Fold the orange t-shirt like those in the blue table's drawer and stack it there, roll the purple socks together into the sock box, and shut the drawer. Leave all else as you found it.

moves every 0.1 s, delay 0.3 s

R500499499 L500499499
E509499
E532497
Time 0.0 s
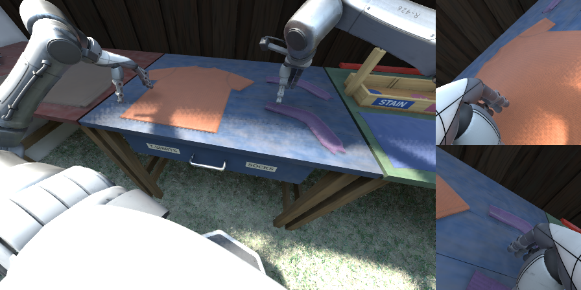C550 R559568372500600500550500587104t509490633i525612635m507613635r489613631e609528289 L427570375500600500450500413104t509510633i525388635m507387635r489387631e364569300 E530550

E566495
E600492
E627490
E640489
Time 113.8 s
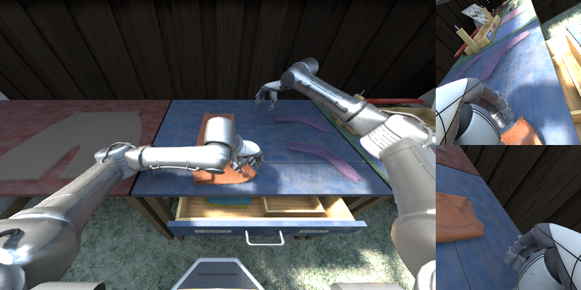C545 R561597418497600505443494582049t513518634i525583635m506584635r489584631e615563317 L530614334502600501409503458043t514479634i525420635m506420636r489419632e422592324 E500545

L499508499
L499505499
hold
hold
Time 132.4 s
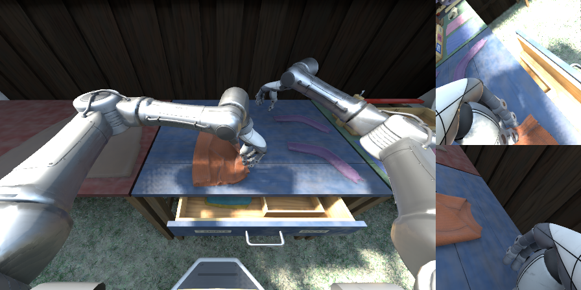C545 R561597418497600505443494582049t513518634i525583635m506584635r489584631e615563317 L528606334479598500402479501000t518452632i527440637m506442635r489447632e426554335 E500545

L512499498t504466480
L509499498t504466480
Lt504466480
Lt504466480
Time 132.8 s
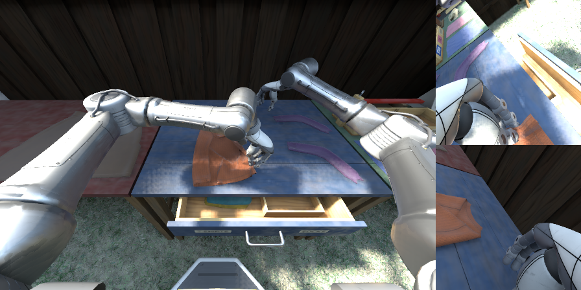C545 R561597418497600505443494582049t513518634i525583635m506584635r489584631e614563317 L533606334479598500402479501000t518452632i527440637m506442635r489447632e431554336 E500545

Lt504466480
Lt504466480
Lt504466480
Lt504466480
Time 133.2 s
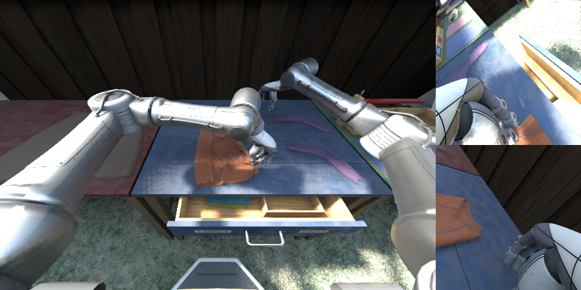C545 R561597418497600505443494582049t513518634i525583635m506584635r489584631e614563317 L536606334479598500402479501000t518452632i527440637m506442635r489447632e434554336 E500545

L497503497500500496500t504466480
L494508495500500491500t504466480
L492512494500500488500t504466480
L491512493500500487500t504466480
L489509495500500486500t504466480
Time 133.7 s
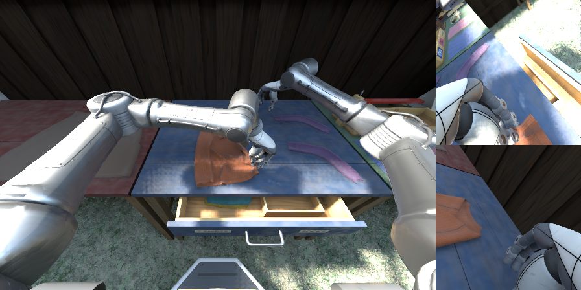C545 R561597418497600505443494582049t513518634i525583635m506584635r489584631e614563317 L535607333482598500402482501000t518452632i527440637m506442635r489447632e432555336 E500545

L486505496500500485500t504466480
L484503497500500483500t504466480
L482503497500500483500t504466480
L483503498500500485500t504466480
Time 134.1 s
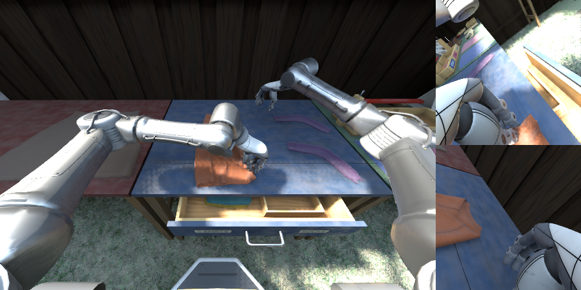C545 R561597418497600505443494582049t513518634i525583635m506584635r489584631e614563317 L532611331502600500400502501000t518452632i527440637m506442635r489447632e421567332 E500545

L484502499500500487500t504466481
L485501499499500488500t504466481
L484501499499500488500t504466480
L484501499500500489500t504466480r500501499
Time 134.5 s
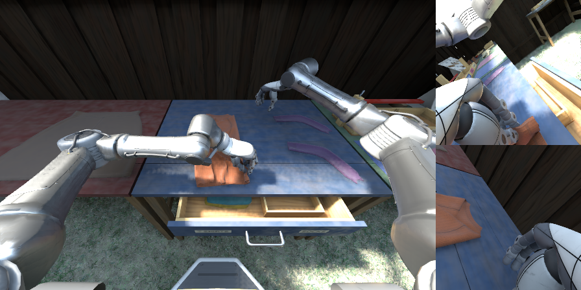C545 R561597418497600505443494582049t513518634i525583635m506584635r489584631e615563317 L527612331522598500402522501000t518452632i527440637m506442635r489447632e405578324 E500545

L485501499500500489500t504466480
L486503499500500490500t504466480
L486506499500500491500t504466480
L486507499500500492500t504466480
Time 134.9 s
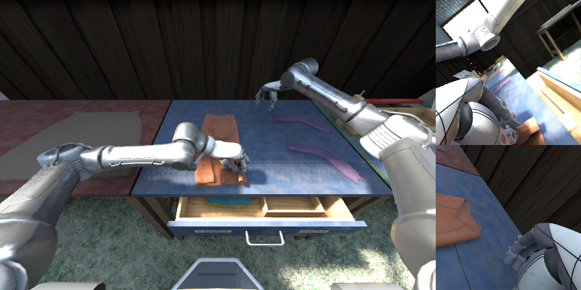C545 R561597418497600505443494582049t513518634i525583635m506584635r489584631e615563317 L521613331539592500408539501000t518451632i527439637m506442635r489448631e394584316 E500545

L486507499500500492500t504466480
L486507498499500492500t504466480e484491491
L487507498499500492500t504466480e485488493
L491504500500500494500t504466480e491491496
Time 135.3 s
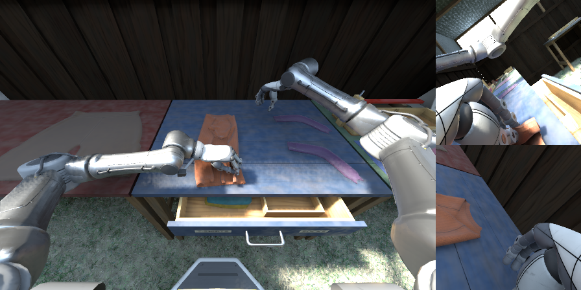C545 R561597418497600505443494582049t513518634i525583635m506584635r489584631e615563317 L516615331551586500414551501000t518451632i527439637m506442635r489448631e386587308 E500545

Lt504466480
Lt504466480
Lt504466480
Lt504466480
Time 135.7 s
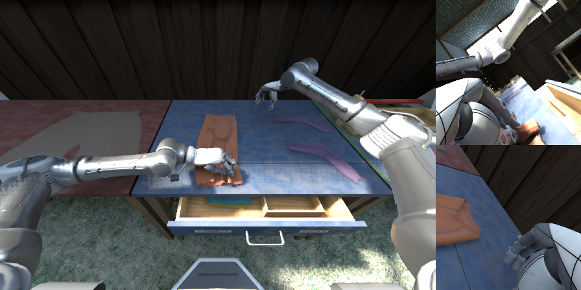C545 R561597418497600505443494582049t513518634i525583635m506584635r489584631e615563317 L512617331559581500419559500000t518451632i527439637m506442635r489448631e380584304 E500545

Lt504466480
Lt504466480
L501498498t504466480
Lt504466480
L501499498t504466480
Lt504466480
Lt504466480
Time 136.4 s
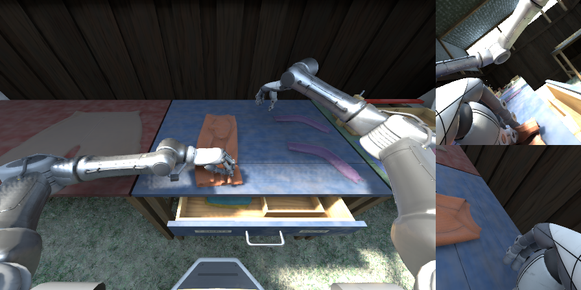C545 R561597418497600505443494582049t513518634i525583635m506584635r489584631e615563317 L512617331559581499419559501000t518451632i527439637m506442635r489448631e380584305 E500545

Lt504466480
Lt504468481i493526487m499511494
L500497498t502481490i495517492m500506496r500496501
L499496498t499498499i497507497m500501499r500493500
L498496498t498511502i498497499m501495500r500488501
L498497499t497516502i499493498m500491500r500488500
L498497499t497518501i499490498m500488500r500490500
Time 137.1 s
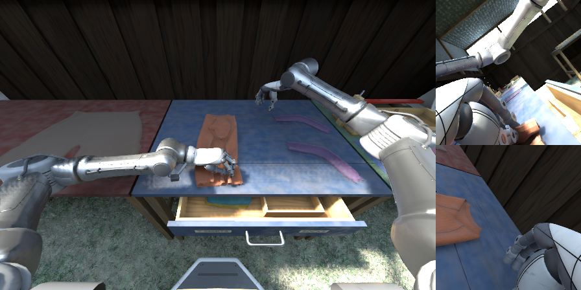C545 R561597418497600505443494582049t513518634i525583635m506584635r489584631e615563317 L512617331559581499419559501000t518451632i527439637m506441635r489447631e380584304 E500545

L497497499t499505501i500498500m500498501r500499500
L494495498t500500501i500499501m500500501r500499500
L492494498t500500501i500498501m500499500r500496500
L491493498t500503499i500495500m500495499r500494500
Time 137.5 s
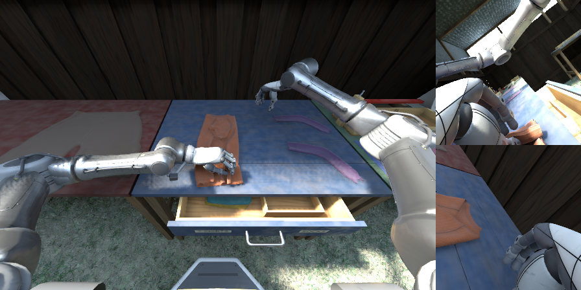C545 R561597418497600505443494582049t513518634i525583635m506584635r489584631e615563317 L511616331559581500419559501016t516466634i525434635m506433635r489434632e379583304 E500545

L491491500500499502500t500501499i500499500m500499500r500498500
L491485503499496505500t500503499i500498500m500497500r500497500
L491481507499493508500t499505500i500495500m500495500r500495500
L491479508500492509500t499508500i500491500m500491500r500491500
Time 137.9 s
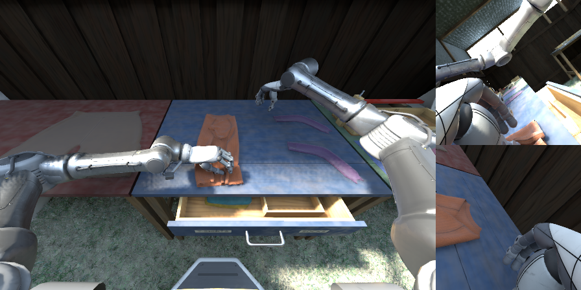C545 R561597418497600505443494582049t513518634i525583635m506584635r489584631e615563317 L508614331559581500419559501021t515468635i525430635m506430635r489430632e376580303 E500545

L490479508500492509500t499507500
L490478508500492508500
L491482507499493507500m500499500
L496490503500496504500
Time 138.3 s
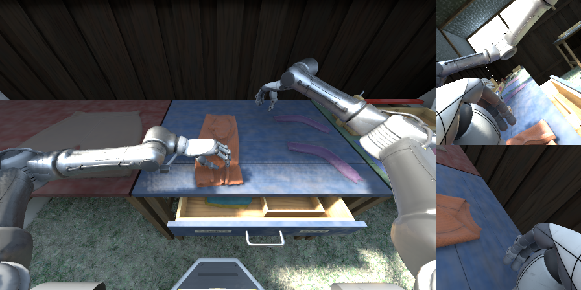C545 R561597418497600505443494582049t513518634i525583635m506584635r489584631e615563317 L504608333552585503415552494029t515472634i525427635m506426635r489426632e374576303 E500545

L499496501
hold
hold
R496500500t500503500i500498500m500498500r500497500 L499500506499498501500t500502500i500498500m500498500r500498500
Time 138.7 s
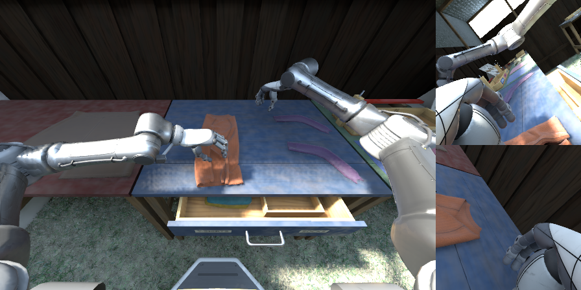C545 R561597418497600505443494582049t513518634i525583635m506584635r489584631e615563317 L500601337542591507411542485040t514477634i525421636m506421635r489421632e373572303 E500545

R493501501500501500500t501505499i500499500m500499500 L499501514498495502500
R490502502499502499500t501511499i500496500m500498500 L498501521498494502500
R489502502499502499500t500501500i500498500m500498500 L497501524498493503500
R488502502500502500500t500503500i500498500 L497501527498492503500
